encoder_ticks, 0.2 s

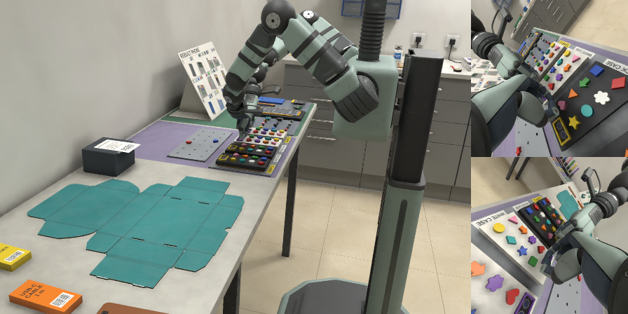R joints 128 33 39 115 12 -24 -91, 423 -68 55, 0 2 -100, 1 100 2, 0, tips 14 33 90, 16 42 91, 6 37 57, -8 35 50. L joints 138 2 11 112 -30 -19 -71, 420 28 49, -1 0 -100, 0 100 0, 0, tips 14 -33 90, 16 -42 91, 6 -37 57, -8 -35 51. Torso joints 686. Base. Camera 48 1477 557, 25 -90 -36, -96 -28 4
3505,2419,2493,3352,2187,1780,1008,0,14,33,90,16,42,91,6,37,57,-8,35,50,3613,2070,2177,3326,1712,1836,1235,0,14,-33,90,16,-42,91,6,-37,57,-8,-35,51,686,0,0,2048

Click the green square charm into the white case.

3482,2411,2484,3353,2179,1804,995,1,15,34,89,17,41,90,6,37,57,-8,35,51,3613,2070,2177,3326,1712,1836,1235,0,15,-36,89,16,-41,90,5,-37,57,-8,-35,51,686,0,0,2048
